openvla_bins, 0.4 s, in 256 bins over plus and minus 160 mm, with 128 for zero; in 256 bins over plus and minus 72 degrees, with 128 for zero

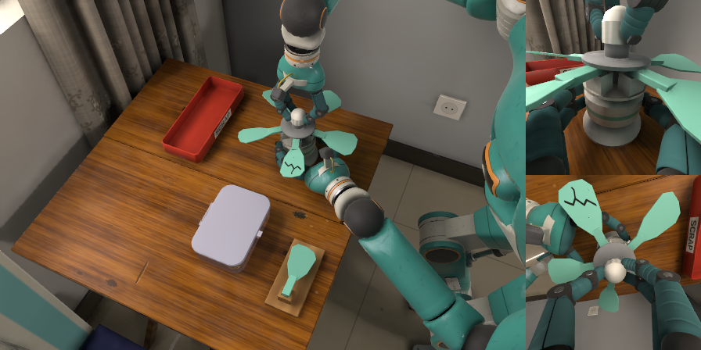R 73 -120 915, 4 57 82, -83 -43 34, 20, tips 0 -18 145, 12 19 146, -12 20 146. L 76 -69 982, -46 -63 62, 88 -41 23, 69, tips 0 44 145, 12 -42 146, -12 -42 147. Base. Camera 1451, -4 -57 -82

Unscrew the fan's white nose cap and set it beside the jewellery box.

128 127 129 124 77 55 11 128 127 128 128 129 128 128 129 128 128 128 128 128 128 128 109 128 128 128 128 128 128 128 128 128 128 128 128
